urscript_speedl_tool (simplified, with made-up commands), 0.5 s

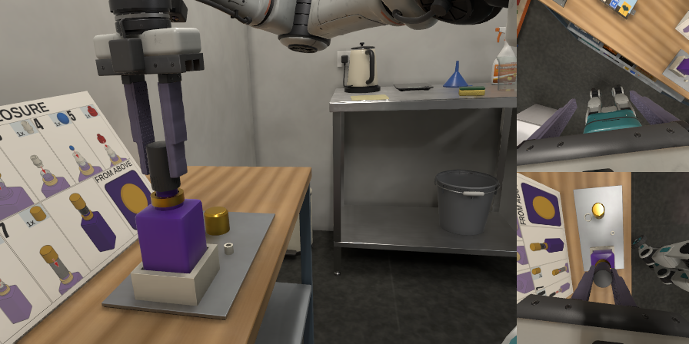R -134 138 494, 0 100 0, 90 0 -44, 36. L 84 -58 60, 0 100 0, -44 0 90, 128. Base. Camera 326, -2 30 95, 100 6 0

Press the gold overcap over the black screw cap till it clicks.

right: speedl(in_tool([0.001, 0.000, -0.012, 0.00, 0.00, -0.02]), a=5)
right: rq_move(156)
left: speedl(in_tool([0.000, 0.000, 0.000, 0.00, 0.00, 0.00]), a=5)
left: rq_move(0)
set_base([0.000, 0.000, 0.000])
